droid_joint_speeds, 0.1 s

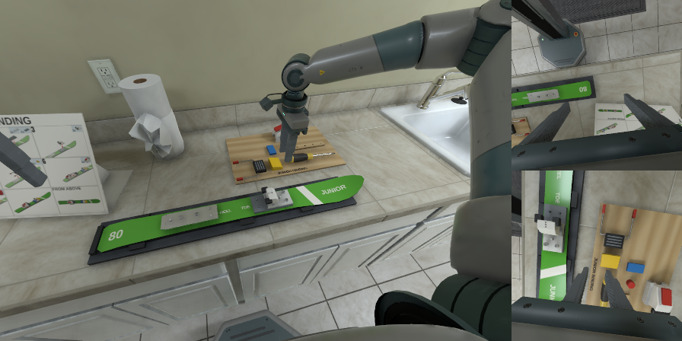R joints 118 40 -123 107 -73 71 -32, 585 -233 97, -1 0 -100, 100 1 -1, 40. L joints 123 67 -92 120 -64 108 -123, 439 375 274, 0 0 -100, 0 100 0, 128. Torso joints 712. Base. Head -14 46. Camera 133 -18 524, 67 -16 -72, -23 -97 0

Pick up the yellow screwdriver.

[-0.09, 0.25, -0.08, -0.36, -0.04, 0.05, -0.57, 0.69, 0.01, 0.00, 0.00, -0.01, 0.01, 0.01, 0.00, 0.00, -0.006, 0.000, 0.000, 0.00, 0.00, 0.00]
